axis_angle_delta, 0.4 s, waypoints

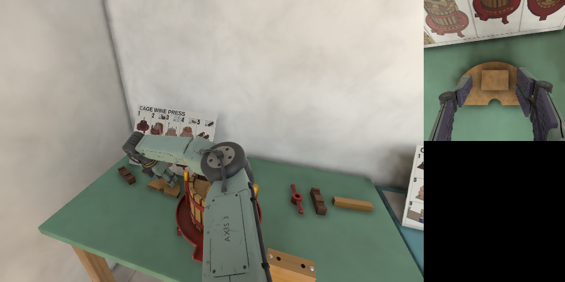R 799 407 53, 42 -7 -90, -17 -99 0, 66. Base. Camera 242 27 616, 82 26 -51, 30 -95 0

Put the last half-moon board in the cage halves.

position: 0.4 -0.1 -1.0; rotation: 0.36 -0.92 0.12 0.2; gripper: 6.2
